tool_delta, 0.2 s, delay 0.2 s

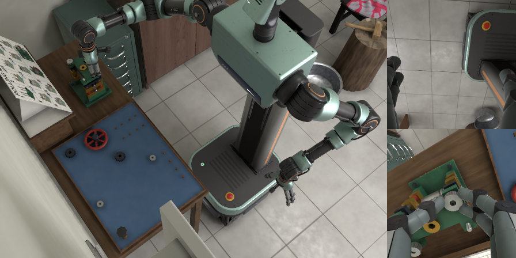R -376 1463 1032, 1 100 0, 24 0 -97, 17, tips 0 -17 145, 12 16 146, -12 17 146. L 403 1732 611, 0 100 0, -62 0 79, 126, tips 0 75 145, 12 -74 147, -12 -74 147. Base. Camera 2446, 2 89 46, 100 -2 0

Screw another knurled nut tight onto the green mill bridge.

R502500499500500606485t500507497i500495498m500493498 L500500500500500500500 B500500500
